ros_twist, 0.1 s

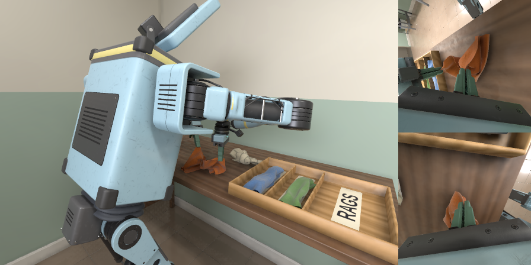R 344 -147 929, 1 1 -100, -94 -35 -1, 3. L 357 7 955, -33 -56 -76, 40 65 -65, 2. Base. Camera -368 -630 1246, 74 64 -22, 66 -75 2

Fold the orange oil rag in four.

right_twist: {linear: {x: 0.030, y: 0.034, z: 0.094}, angular: {x: 0.03, y: -0.13, z: -0.08}}
right_gripper: {position: 0.001}
left_twist: {linear: {x: 0.038, y: 0.054, z: 0.087}, angular: {x: 0.27, y: -0.28, z: -0.39}}
left_gripper: {position: 0.000}
cmd_vel: {linear: {x: 0.000, y: 0.000}, angular: {z: 0.00}}
